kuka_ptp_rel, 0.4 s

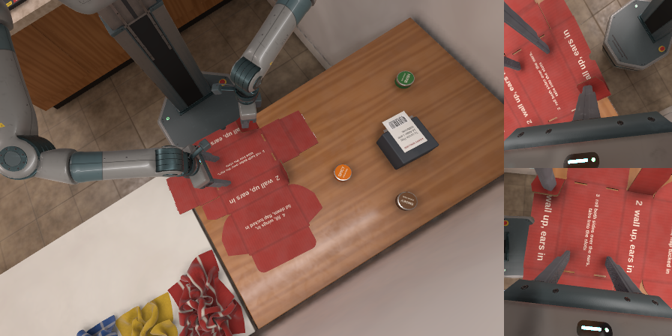R joints 63 27 -92 86 -107 58 -23, 606 -50 18, 4 31 -95, 99 -12 0, 88. L joints 69 36 -101 104 72 -61 136, 520 111 41, -3 -22 -98, -91 42 -6, 0. Torso joints 835. Base. Camera 950 29 922, -31 2 -95, 54 83 -16

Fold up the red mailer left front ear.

R: PTP_REL {A1 0.07, A2 0.03, A3 0.04, A4 -0.01, A5 0.12, A6 0.08, A7 -0.08}
R: GRIP(88.0)
L: PTP_REL {A1 -0.28, A2 -1.99, A3 -1.08, A4 -1.44, A5 -1.80, A6 -1.28, A7 1.63}
L: GRIP(0.2)
